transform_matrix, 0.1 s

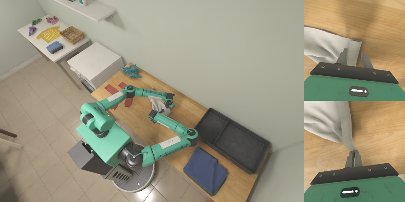R 477 -74 110, 20 0 -98, -3 -100 -1, 6. L 675 -59 70, -1 0 -100, -2 -100 0, 45. Base. Camera 71 -497 1415, 35 40 -84, 66 -75 -8
right matrix: 0.980 -0.028 0.196 0.477 -0.028 -1.000 0.000 -0.074 0.196 -0.006 -0.981 0.110; gripper: 0.006
left matrix: 1.000 -0.018 -0.009 0.675 -0.018 -1.000 -0.005 -0.059 -0.009 0.005 -1.000 0.070; gripper: 0.045
base: 0.000 0.000 0.000

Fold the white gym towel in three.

right matrix: 0.978 0.001 0.207 0.477 0.001 -1.000 0.002 -0.075 0.207 -0.002 -0.978 0.110; gripper: 0.007
left matrix: 1.000 0.001 -0.001 0.681 0.001 -1.000 -0.004 -0.067 -0.001 0.004 -1.000 0.061
